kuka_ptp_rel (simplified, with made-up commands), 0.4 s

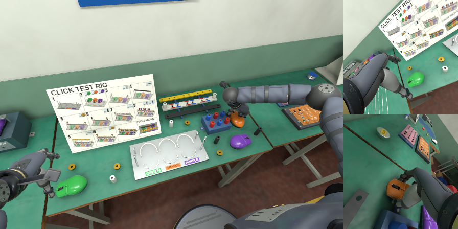R joints 92 27 -115 82 75 -97 148, 570 -248 20, 0 0 -100, -2 -100 0, 59, tips 15 8 124, 24 81 126, 6 83 126, -10 40 66, -22 39 60. L joints 102 107 -86 107 89 -69 2, 397 557 212, 0 0 -100, -100 -4 0, 96, tips 15 12 123, 23 -106 124, 6 -106 125, -10 -40 66, -21 -39 60. Torso joints 639. Base. Camera 144 279 742, 57 -21 -79, -29 -96 5

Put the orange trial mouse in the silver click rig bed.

R: GRIP(42.1)
R: SET_thumb({thumb_x 0.9, thumb_y 13.3, thumb_z 0.0})
R: SET_index({index_x -0.8, index_y -2.4, index_z 0.1})
R: SET_middle({middle_x -0.8, middle_y -7.0, middle_z -0.9})
R: SET_ring({ring_x 0.0, ring_y -0.1, ring_z -2.5})
R: SET_little({little_x 0.2, little_y 0.0, little_z -3.0})
